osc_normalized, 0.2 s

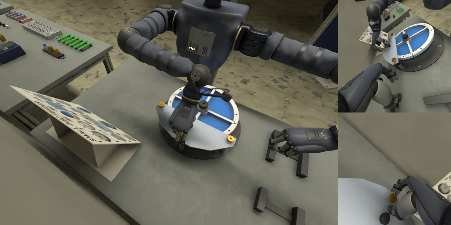R 544 142 134, 0 0 -100, 100 7 0, 35, tips 15 23 124, 24 73 125, 7 72 125, -10 42 59, -22 40 54. L 440 450 172, 0 0 -100, -26 96 0, 36, tips 15 -21 124, 24 -72 126, 6 -72 126, -10 -40 66, -21 -39 59. Base. Camera 815 230 641, -52 -30 -80, -51 86 1

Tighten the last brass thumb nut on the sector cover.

[-0.002, -0.005, -0.001, 0.005, 0.012, 0.628, 0.27, 0.000, 0.000, 0.000, 0.000, 0.000, 0.000, 0.000, 0.000, 0.000, 0.001, -0.008, 0.023, 0.002, -0.003, 0.017, 0.000, 0.000, 0.000, 0.000, 0.000, 0.000, 0.24, 0.000, 0.000, 0.000, 0.000, 0.000, 0.000, 0.000, 0.000, 0.000, 0.000, 0.000, 0.000, 0.000, 0.000, 0.000, 0.000, 0.000, 0.000]
